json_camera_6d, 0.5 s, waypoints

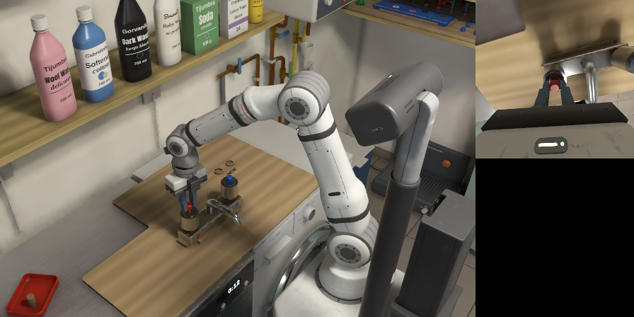R -141 131 1481, 1 80 60, 76 -40 52, 21. Base. Camera 1147, 0 -80 -61
{"arm": {"position": [-0.141, 0.131, 1.481], "rotation": [-0.655, -0.452, 0.605, 0.755, -0.400, 0.519], "gripper": 0.021}, "base": [0.000, 0.000, 0.000]}

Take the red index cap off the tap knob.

{"arm": {"position": [-0.131, 0.140, 1.454], "rotation": [-0.655, -0.451, 0.606, 0.755, -0.400, 0.519], "gripper": 0.000}, "base": [0.000, 0.000, 0.000]}
